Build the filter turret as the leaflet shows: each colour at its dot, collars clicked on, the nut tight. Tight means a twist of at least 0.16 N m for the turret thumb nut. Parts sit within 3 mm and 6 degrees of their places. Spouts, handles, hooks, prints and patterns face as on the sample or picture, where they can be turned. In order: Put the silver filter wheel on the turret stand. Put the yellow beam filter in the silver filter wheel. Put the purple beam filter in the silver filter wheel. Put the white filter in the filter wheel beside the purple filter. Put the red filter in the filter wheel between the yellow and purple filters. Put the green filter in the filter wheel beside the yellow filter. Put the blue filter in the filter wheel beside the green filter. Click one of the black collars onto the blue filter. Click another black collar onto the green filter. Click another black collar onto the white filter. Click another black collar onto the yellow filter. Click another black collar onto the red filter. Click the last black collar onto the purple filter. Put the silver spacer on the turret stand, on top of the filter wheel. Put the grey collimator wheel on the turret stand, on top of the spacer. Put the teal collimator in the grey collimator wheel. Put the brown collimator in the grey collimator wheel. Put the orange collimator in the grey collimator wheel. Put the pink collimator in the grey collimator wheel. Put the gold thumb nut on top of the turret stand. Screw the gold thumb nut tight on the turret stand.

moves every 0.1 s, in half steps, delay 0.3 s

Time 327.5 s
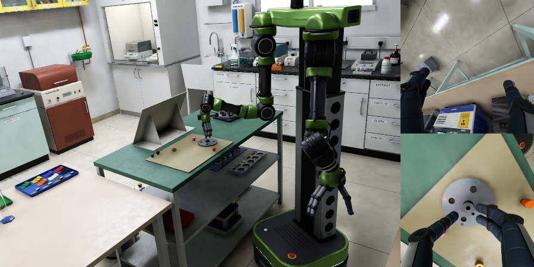C522 R492696735500600500530500404030t500476645i512523647m488523647e581662722 L597681497488593465597519516126t500575645i512426647m488426647e613656590

R502548502
R502542502t500504501i500495500m500495500
Rt500510500i500494500
Rt500505500i500494500m500495500
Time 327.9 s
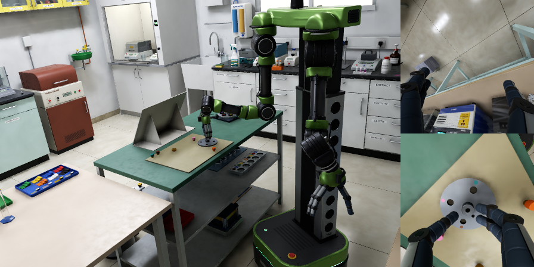C522 R492700735500600500530500404030t500476645i512523647m488523647e582662722 L597681497488593465597519516126t500575645i512426647m488426647e613656590

Rt500506500i500494500m500495500
Rt500501500i500498500m500499500
Rt500509497i500494498m500494498
Rt500517492i500488495m500488495
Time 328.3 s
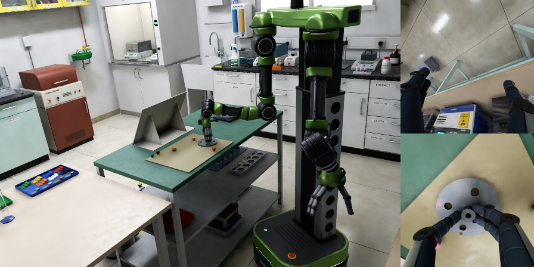C522 R492704735500600500530500404020t500482646i512518647m488519647e583662722 L597681497488593465597519516126t500575645i512426647m488426647e613656590

Rt500522489i500484493m500484493
hold
R502490500t500520491i500484493m500484494
R502472502
R508458524500502500500
R522450561500510500500
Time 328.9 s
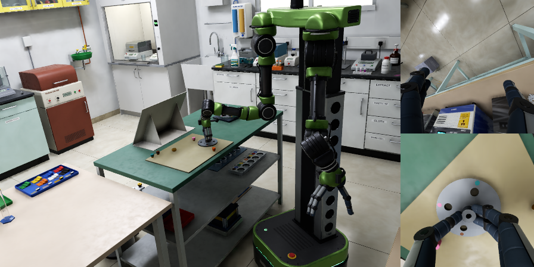C522 R493704735500600500530500404015t500484645i512516647m488517646e583662722 L597681497488593465597519516126t500575645i512426647m488426647e613656590

R535452598500518500500
R545458620500524500500
R549466631500526500500
R551470635500528498500
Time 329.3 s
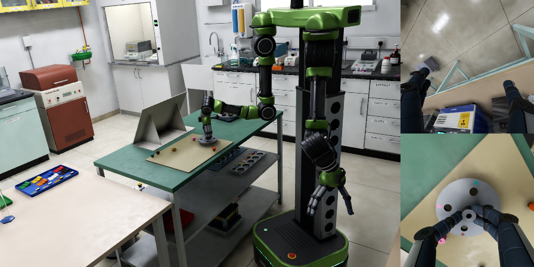C522 R494699738500600500528500404014t500485644i512516647m488517646e583662722 L597681497488593465597519516126t500575645i512426647m488426647e613656590

R552472638502528498500
R550472637502526500500
R552472638502524500500
R552472638502522500500
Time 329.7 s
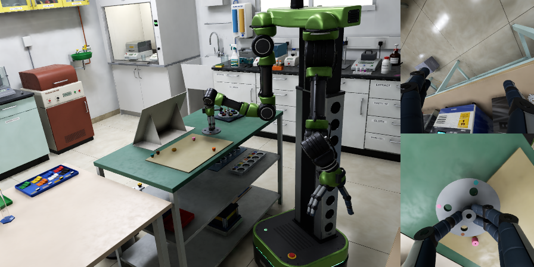C522 R500694756500600499516499401014t500485644i512516647m488517646e584662721 L597681497487593465597519516126t500575645i512426647m488426647e613656590

R552472638502522498500
R552472638502520498500
R550472637502518498500
R550472637502516500500
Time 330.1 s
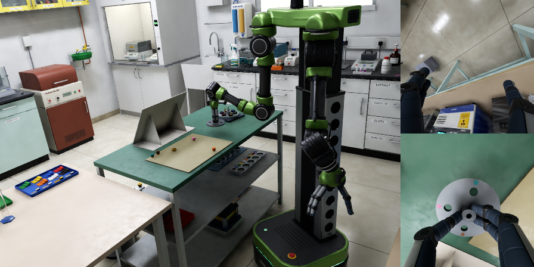C522 R509689781500600499500499400014t500485644i512516647m488517646e579662723 L597681497488593465597519516126t500575645i512426647m488426647e613656590

R550470637502514500500
R550470637502512500500
R552470638
R552472638500506500500
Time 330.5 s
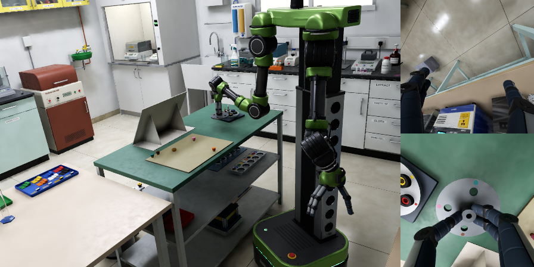C522 R517685803500600499489499401014t500485644i512516647m488517646e572661730 L597681497488593465597519516126t500575645i512426647m488426647e613656590

R553474636500506500500
R551476633
R544484616
R533496585502502498500
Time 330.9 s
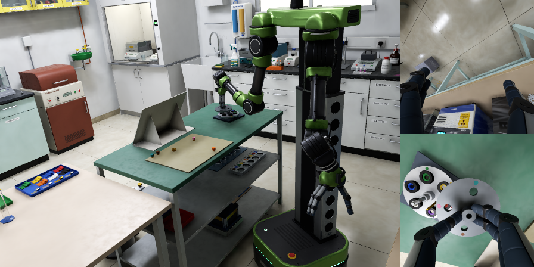C522 R525680826500600499484499401014t500485644i512516647m488517646e567659743 L597681497488593465597519516126t500575645i512426647m488426647e613656590

R523504553
hold
R506500509502500500500
hold
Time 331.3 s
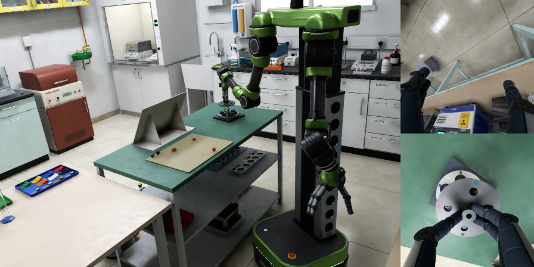C522 R533678846500600499482499402014t500485644i512516647m488516646e564654757 L597681497488593465597519516126t500575645i512426647m488426647e613656590

hold
R504498499500504502500
R504498499498508502500
R506500501495510503500
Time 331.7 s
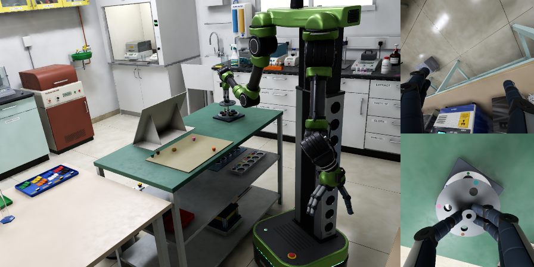C522 R534679849501600500481500402014t500485644i512516647m488517646e564653759 L597681497488593465597519516126t500575645i512426647m488426647e613656590

R506500501495512503500
R506502501
R504504499498506502500
R504508499
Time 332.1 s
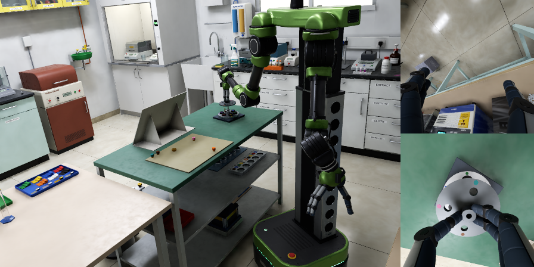C522 R534679849499600498477498403014t500485644i512516647m488516646e564653759 L597681497488593465597519516126t500575645i512426647m488426647e613656590

R504514499
R504522501
R502530500t500518492i500483493m500483494
R502534500
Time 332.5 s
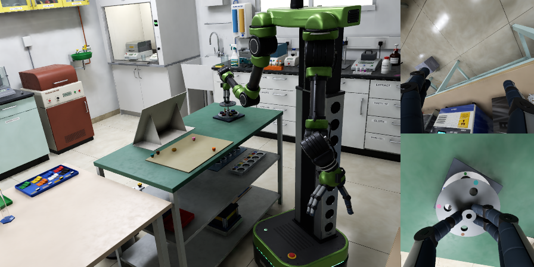C522 R535681849499600497474497403014t500485644i512516647m488516646e564653760 L597681497488593465597519516126t500575645i512426647m488426647e613656590

R502534500
R502530500
R502526500t500514494i500487495m500488495
Rt500505499i500495499m500496499
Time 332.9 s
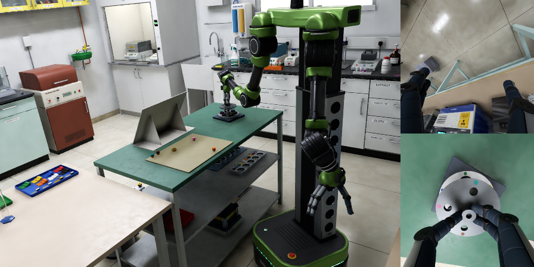C522 R535686849499600497474497404014t500485645i512516647m488516646e565653759 L597681497488593465597519516126t500575645i512426647m488426647e613656590

R502504500t500499500i500501500m500501500
Rt500498500i500502500m500502500
Rt500497500i500503500m500503500
Rt500497500i500503500m500503500
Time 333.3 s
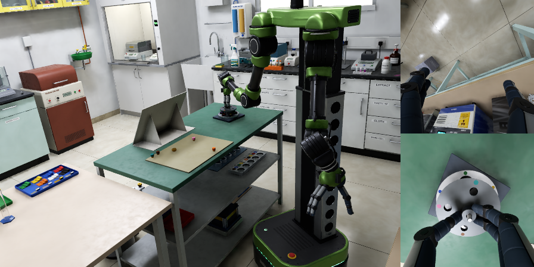C522 R535690849499600497474497403015t500484645i512516647m488517647e565654758 L597681497488593465597519516126t500575645i512426647m488426647e613656590

Rt500497500m500503500
Ri500502500
Rt500498500
hold
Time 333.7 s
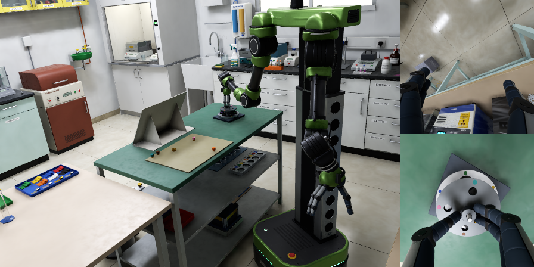C522 R535690849499600497474497403024t500480645i512520647m488521647e565654758 L597681497488593465597519516126t500575645i512426647m488426647e613656590

R502496500
R502482500
R500464498t500499501
R490434486500496500500
R475416467500492500500t500503500i500497499m500496499
R452424440500484500500t500505498i500495498
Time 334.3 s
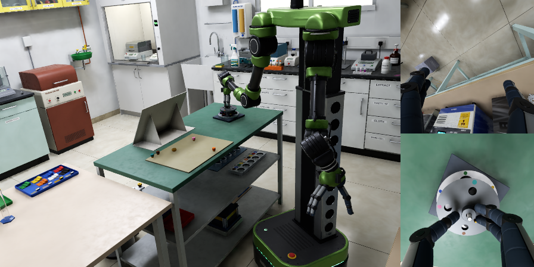C522 R535688849499600497474497403027t500478645i512522647m488522647e565654758 L597681497488593465597519516126t500575645i512426647m488426647e613656590

R432450415500478500500t500503500i500497500m500497500
R419480400500474500500t500506498i500495499m500496499
R414500393500472500500t500499500i500501500m500501500
R414510391500470500500t500499500i500501500m500500501
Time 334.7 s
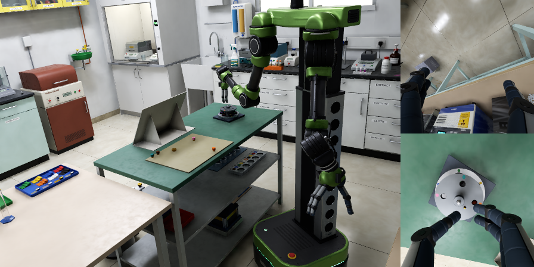C522 R529677843499600497479497402021t500481645i512518646m488519646e563653757 L597681497488593465597519516126t500575645i512426647m488426647e613656590

R414516391500468502500t500498501m500501501
R414516391500468502500
R412516391500468502500
R412516391500466502500
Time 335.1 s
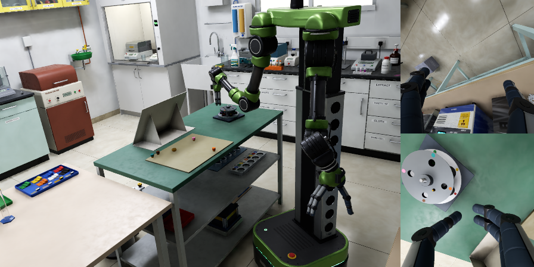C522 R515676825500600498496498400020t500481645i512518646m488518647e562656748 L597681497488593465597519516126t500575645i512426647m488426647e613656590

R412516391500466502500
R412516391500466502500
R412514393500466502500
R412516393500466500500
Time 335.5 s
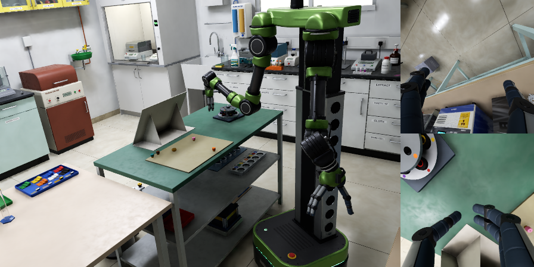C522 R500679807499600498515499401020t500481645i512518646m488518647e562658740 L597681497488593465597519516126t500575645i512426647m488426647e613656590

R412516391500466500500
R412516391500466502500
R412514391500466502500
R412514393500466502500
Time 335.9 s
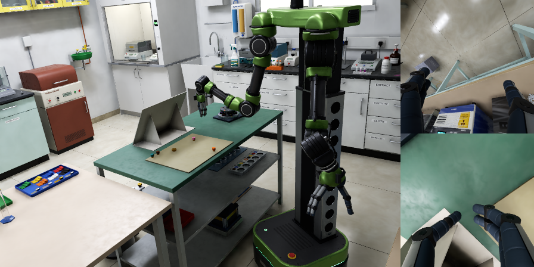C522 R485682789500600499534499406020t500481645i512518646m488518647e561659734 L597681497488593465597519516126t500575645i512426647m488426647e613656590

R414514393498468502500
R412514393498468502500
R412516393500470502500
R412516391500470500500
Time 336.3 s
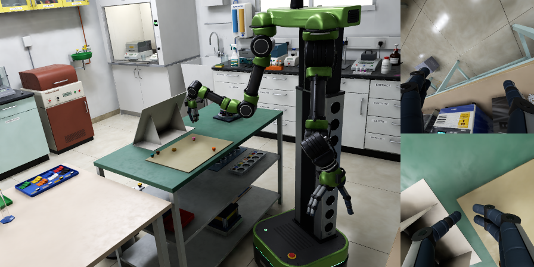C522 R470684771500600499551499414020t500481645i512518646m488518647e557659731 L597681497488593465597519516126t500575645i512426647m488426647e613656590

R412514391500472500500
R412514391500472500500
R412514393500474502500
R414514391500476502500
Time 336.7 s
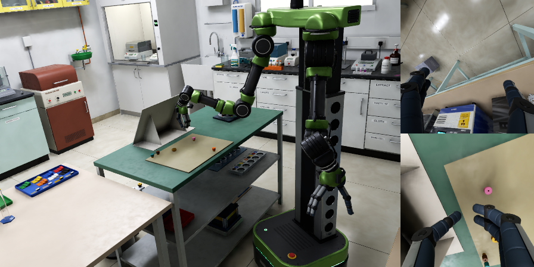C522 R455687753500600499566499425020t500481645i512518646m488518647e550657728 L597681497488593465597519516126t500575645i512426647m488426647e613656590

R414514393500476502500
R412514391500478502500
R412514391500478502500
R412514391500480502500
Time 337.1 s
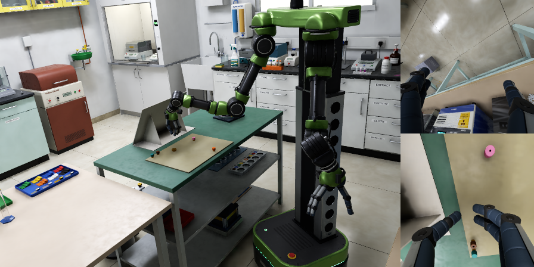C522 R440690734500600500576499435020t500481645i512518646m488518647e539652723 L597681497488593465597519516126t500575645i512426647m488426647e613656590

R414514393500480500500
R415516395500482500500
R420520400500484502500
R439524424498488502500
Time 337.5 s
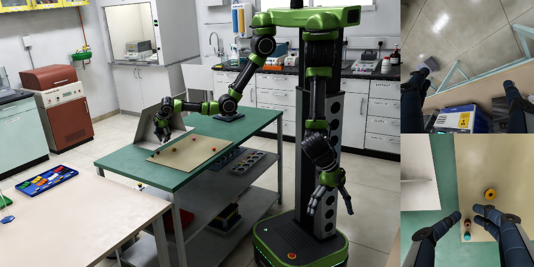C522 R425693716500600500584500445020t500481645i512518646m488518647e527645717 L597681497488593465597519516126t500575645i512426647m488426647e613656590

R460524450498492502500
R482518476
R494508491
hold
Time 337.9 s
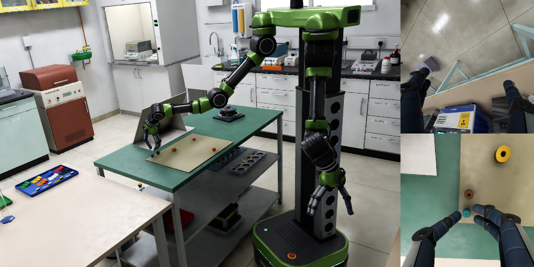C522 R413696700501600500588499453020t500481645i512518646m488518647e514633709 L597681497488593465597519516126t500575645i512426647m488426647e613656590

hold
hold
hold
hold
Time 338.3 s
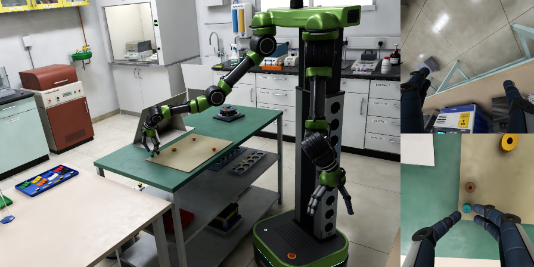C522 R411698698500600500589500454020t500481645i512518646m488518647e510629708 L597681497488593465597519516126t500575645i512426647m488426647e614656590

hold
R501496504
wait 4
R502512502
R501526504
R501536504
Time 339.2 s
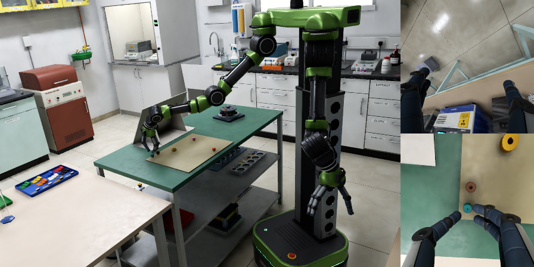C522 R411698699500600500589500454020t500481645i512518646m488518647e510629708 L597681497488593465597519516126t500575645i512426647m488426647e613656590

R502534502t500503501i500497501m500495500
R502522502t500504501i500496501
Rt500505500i500495500m500495500
Rt500503499i500497499m500497499
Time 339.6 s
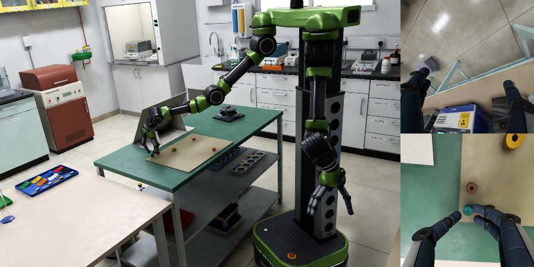C522 R410701699500600500589500454020t500481645i512518646m488518647e509627708 L597681497488593465597519516126t500575645i512426647m488426647e613656590

Rt500507497i500495498m500495498
Rt500510496i500493497m500492497
Rt500510496i500492497
Rt500510496i500492497m500492497
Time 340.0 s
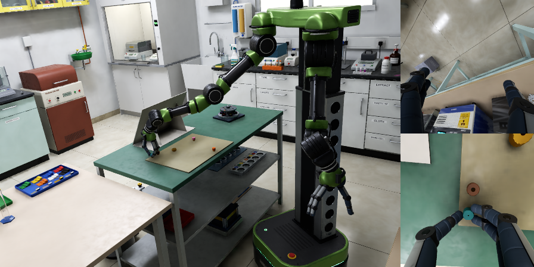C522 R410704699500600500589500454013t500484646i512515647m488514647e508626708 L597681497488593465597519516126t500575645i512426647m488426647e613656590

Rm500492497
hold
hold
R506496501
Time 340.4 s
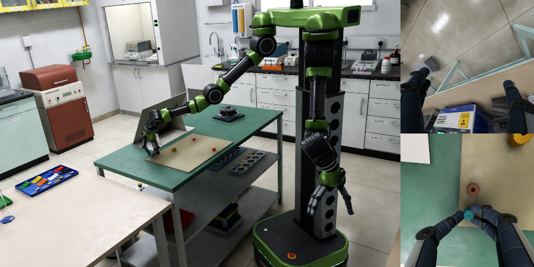C522 R410704699500600500589500454010t500486645i512514646m488513646e508626708 L597681497488593465597519516126t500575645i512426647m488426647e613656590

hold
hold
hold
hold
R504480503
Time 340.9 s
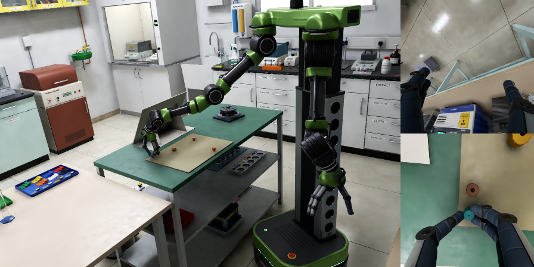C522 R411704699500600500589500454010t500486645i512514646m488513646e508626708 L597681497488593465597519516126t500575645i512426647m488426647e613656590

R507462507502500500500
R527442529502502500500
R553434556500504500500
R578444583500508500500
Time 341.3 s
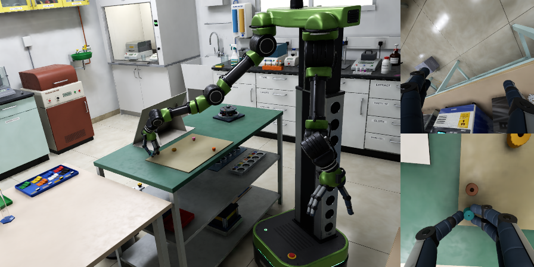C522 R411704699500600500589500454010t500486645i512514646m488513646e509627708 L597681497488593465597519516126t500575645i512426647m488426647e613656590

R594462600500510500500
R600478608500512500500
R602486610500514500500
R602490610500514498500
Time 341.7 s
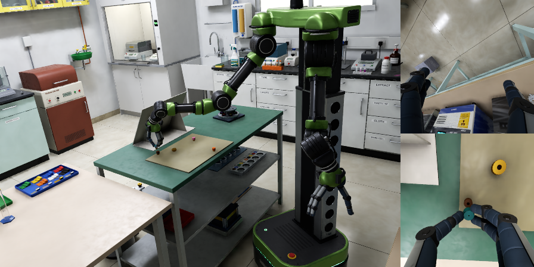C522 R419693708500600500587501451010t500486645i512514646m488513646e518638712 L597681497488593465597519516126t500575645i512426647m488426647e613656590

R602492610500516498500
R600492610500518498500
R600492610500518498500
R602492610500520498500
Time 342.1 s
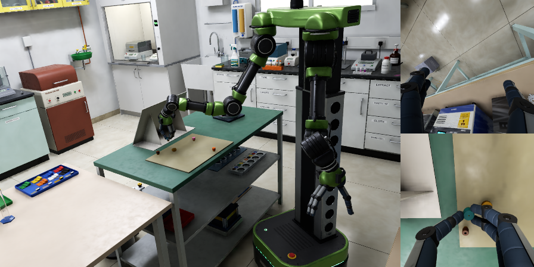C522 R433691724499600500584501445010t500486645i512514646m488513646e534649719 L597681497488593465597519516126t500575645i512426647m488426647e613656590

R602492610500522500500
R602492610500524500500
R600490610500524500500
R600490610500526498500
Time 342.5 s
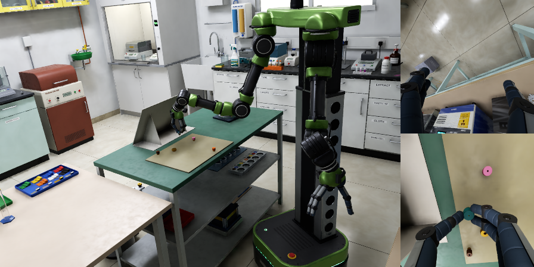C522 R452690744500600500577500436010t500486645i512514646m488513646e547656725 L597681497488593465597519516126t500575645i512426647m488426647e613656590

R600492610502526498500
R600492610502528498500
R602492608502530500500
R602490608500530500500
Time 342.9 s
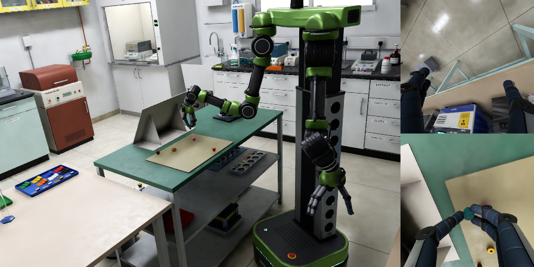C522 R468688762500600500567500426010t500486645i512514646m488513646e558659728 L597681497487593465597519516126t500575645i512426647m488426647e613656590

R602492608500530500500
R600492610500532498500
R600492610500532498500
R600490610502532498500
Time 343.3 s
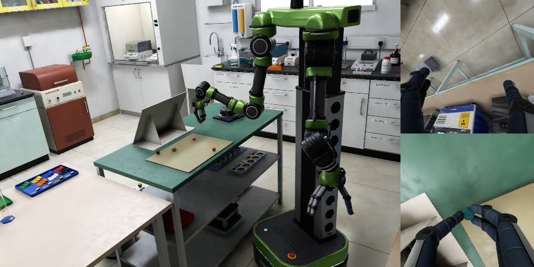C522 R485687780499600500553500415010t500486645i512514646m488513646e566661729 L597681497487593465597519516126t500575645i512426647m488426647e613656590

R600490610502532500500
R602492610502532500500
R602490610500532500500t500508497i500491497m500491496
R602492610500532498500
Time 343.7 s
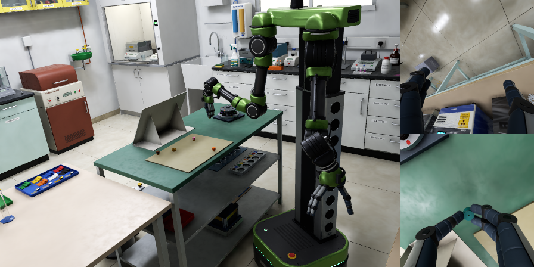C522 R501686799500600500537500407010t500486645i512514646m488513646e570661731 L597681497488593465597519516126t500575645i512426647m488426647e613656590

R600492610500530498500
R600492610502530498500
R600492610502528500500
R600492608502526500500
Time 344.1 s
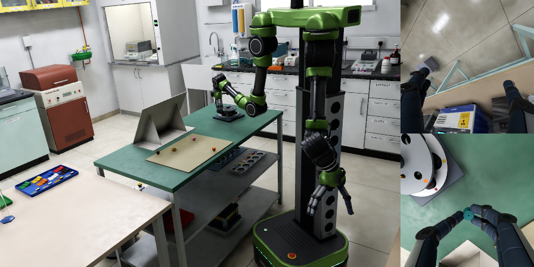C522 R518685817499600500519500402010t500486645i512514646m488512646e570661735 L597681497487593465597519516126t500575645i512426647m488426647e613656590

R596498601500524500500
R577506581500520498500
R553514556
R529512530
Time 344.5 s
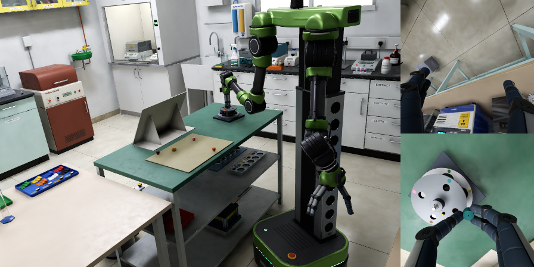C522 R534683835499600500504500400010t500486645i512514646m488512646e570659744 L597681497488593465597519516126t500575645i512426647m488426647e613656590

R514506513
R506502503502502500500
hold
hold
